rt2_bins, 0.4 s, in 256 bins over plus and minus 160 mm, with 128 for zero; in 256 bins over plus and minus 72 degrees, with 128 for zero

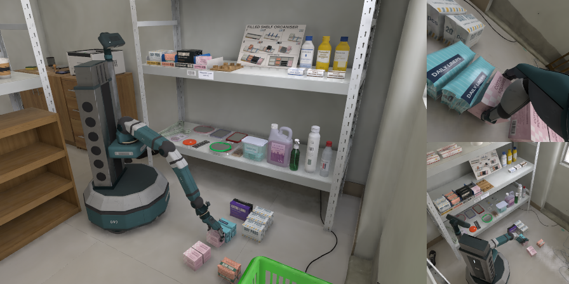R 626 -323 60, 5 6 -100, 80 -61 0, 78, tips 15 0 124, 21 93 125, 4 94 125. Base. Camera 683 -1653 1253, -4 92 -40, 100 4 -1

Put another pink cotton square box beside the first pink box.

0 105 141 179 128 128 128 87 128 126 128 128 129 128 128 129 128 128 128 128
